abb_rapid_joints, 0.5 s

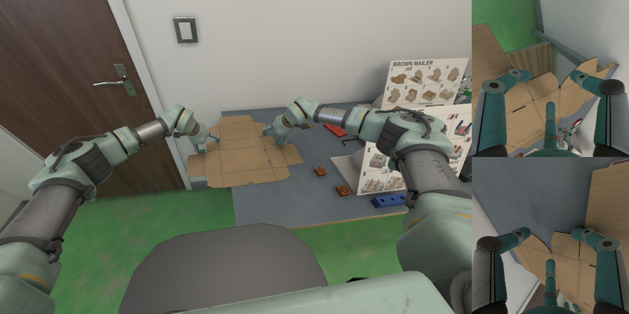R joints 83 41 -98 78 -127 58 68, 691 -279 37, 51 8 -86, -69 63 -35, 73, tips 0 -44 147, 37 26 147, -38 22 146. L joints 75 18 -84 70 -132 67 57, 684 38 30, 41 -28 -87, 87 40 29, 71, tips 0 44 147, 38 -22 147, -38 -22 147. Torso joints 327. Base. Head -8 48. Camera 105 -12 560, 66 -9 -75, -14 -99 0
T_ROB_R: MoveAbsJ [82.8,41.4,-98.2,77.5,-126.7,57.6,68.2], vmax, fine, tool0;
T_ROB_R: g_MoveTo 72.5;
T_ROB_R: Set_thumb [0.0,-44.2,146.8];
T_ROB_R: Set_index [36.9,25.8,147.0];
T_ROB_R: Set_middle [-37.6,22.1,146.2];
T_ROB_L: MoveAbsJ [75.4,18.2,-84.5,69.8,-132.1,67.4,57.1], vmax, fine, tool0;
T_ROB_L: g_MoveTo 71.5;
T_ROB_L: Set_thumb [0.0,44.1,146.5];
T_ROB_L: Set_index [37.9,-21.5,146.9];
T_ROB_L: Set_middle [-37.9,-21.5,146.9];
Set_torso [327.2];
Set_base [0.0,0.0,0.0];
Set_head [-8.0,47.9];

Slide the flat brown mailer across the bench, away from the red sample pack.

T_ROB_R: MoveAbsJ [83.2,53.0,-100.4,97.5,-127.0,55.6,68.1], vmax, fine, tool0;
T_ROB_R: g_MoveTo 78.3;
T_ROB_R: Set_thumb [0.0,-44.4,146.8];
T_ROB_R: Set_index [45.7,26.9,147.3];
T_ROB_R: Set_middle [-38.1,22.5,146.1];
T_ROB_L: MoveAbsJ [74.0,26.7,-86.1,92.6,-138.7,71.1,66.9], vmax, fine, tool0;
T_ROB_L: g_MoveTo 71.6;
T_ROB_L: Set_thumb [0.0,44.5,146.5];
T_ROB_L: Set_index [38.3,-21.5,147.0];
T_ROB_L: Set_middle [-38.3,-21.6,147.0];
Set_torso [326.0];
Set_base [0.0,0.1,0.0];
